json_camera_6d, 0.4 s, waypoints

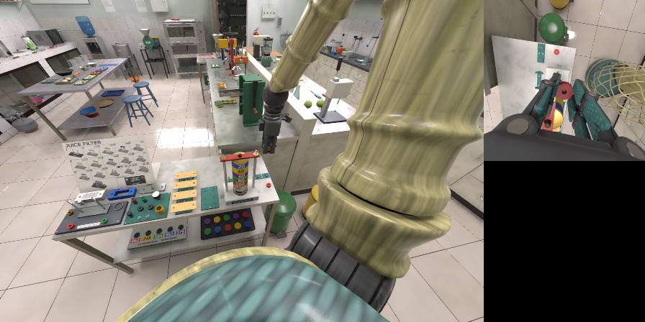R 115 -60 705, 1 72 69, 4 69 -72, 25. Base. Head -41 44. Camera 803, 0 -72 -69
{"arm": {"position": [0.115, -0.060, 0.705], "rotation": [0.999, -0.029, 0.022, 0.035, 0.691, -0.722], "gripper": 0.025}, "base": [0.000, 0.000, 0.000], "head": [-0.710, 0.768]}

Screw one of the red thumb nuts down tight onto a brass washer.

{"arm": {"position": [0.075, -0.070, 0.700], "rotation": [0.949, -0.219, 0.226, 0.314, 0.650, -0.691], "gripper": 0.000}, "base": [0.000, 0.000, 0.000], "head": [-0.710, 0.768]}
